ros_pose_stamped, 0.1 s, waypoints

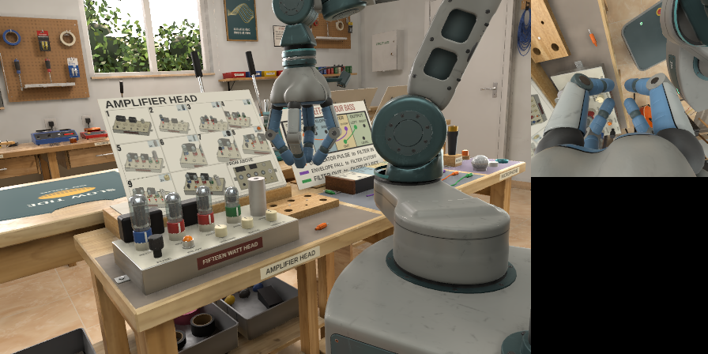R 324 -87 185, 0 0 -100, -27 96 0, 31, tips 0 -25 158, 25 0 157, 0 25 157, -25 0 157. Base. Camera -31 525 306, 57 -79 -22, -82 -58 -7
pose: {position: {x: 0.3243, y: -0.0869, z: 0.1846}, orientation: {x: -0.138, y: 0.990, z: 0.000, w: 0.000}}
gripper: {position: 0.0312}
thumb: {thumb_x: 0.0000, thumb_y: -0.0251, thumb_z: 0.1576}
index: {index_x: 0.0251, index_y: 0.0000, index_z: 0.1572}
middle: {middle_x: 0.0000, middle_y: 0.0251, middle_z: 0.1572}
ring: {ring_x: -0.0254, ring_y: 0.0000, ring_z: 0.1572}
base: {forward: 0.0000, left: 0.0000, turn_left: 0.000}

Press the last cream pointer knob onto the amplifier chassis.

finished: true
